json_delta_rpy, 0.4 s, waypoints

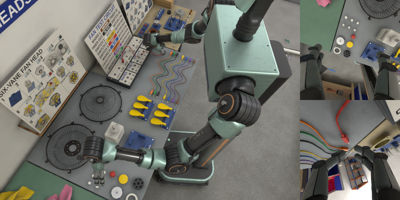R 257 -585 857, -51 -42 -75, 33 -90 28, 20, tips 0 -19 146, 12 18 146, -12 18 147. L 530 340 1080, 0 0 -100, 0 -100 0, 126, tips 0 75 145, 12 -74 147, -12 -74 147. Base. Camera 356 581 2070, -1 -51 -86, -100 -5 5

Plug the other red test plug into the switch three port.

{"right": {"position": {"x": 0.9, "y": 0.3, "z": -34.9}, "rotation": {"roll": 0.0, "pitch": -0.1, "yaw": -0.4}, "grip": 0.08, "thumb": {"thumb_x": 0.0, "thumb_y": 5.0, "thumb_z": 0.0}, "index": {"index_x": 0.0, "index_y": -3.5, "index_z": 0.0}, "middle": {"middle_x": 0.0, "middle_y": -4.5, "middle_z": 0.0}}, "left": {"position": {"x": 0.1, "y": -0.1, "z": 0.0}}}
